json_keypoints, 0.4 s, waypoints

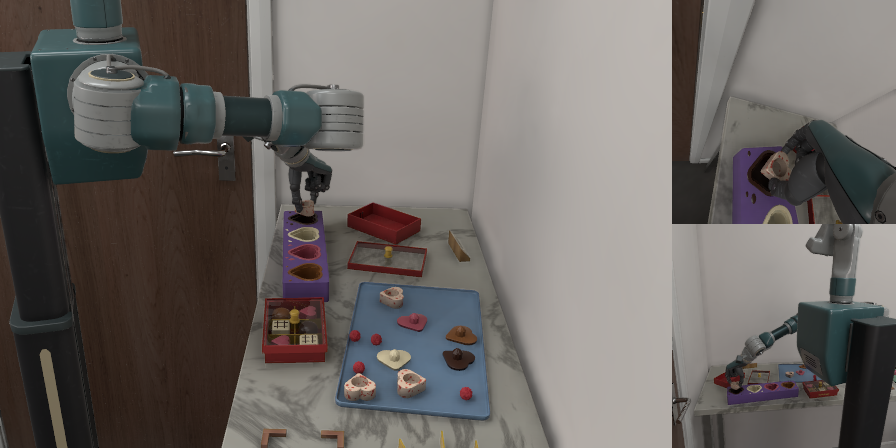R 445 244 81, 1 -1 -100, 74 67 0, 24, tips 15 20 124, 15 73 125, 6 45 64, -10 41 58, -22 41 52. Base. Camera 97 -1210 716, 25 87 -42, 96 -27 1
{"arm": {"points": [444.4, 245.6, 200.9, 429.0, 229.2, 81.0, 461.8, 258.6, 80.9], "thumb": [15.0, 19.9, 124.3], "index": [14.8, 73.3, 125.4], "middle": [6.3, 44.7, 64.4], "ring": [-10.4, 41.5, 57.9], "little": [-21.8, 41.4, 51.9]}, "base": [0.0, 0.0, 0.000]}

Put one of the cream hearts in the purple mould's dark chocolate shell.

{"arm": {"points": [444.2, 245.1, 199.4, 435.0, 234.5, 79.4, 456.0, 254.0, 79.5], "thumb": [15.4, 27.2, 123.3], "index": [15.5, 66.4, 124.4], "middle": [6.3, 44.7, 64.3], "ring": [-10.6, 41.6, 57.9], "little": [-21.3, 41.0, 52.5]}, "base": [0.0, -0.1, 0.000]}
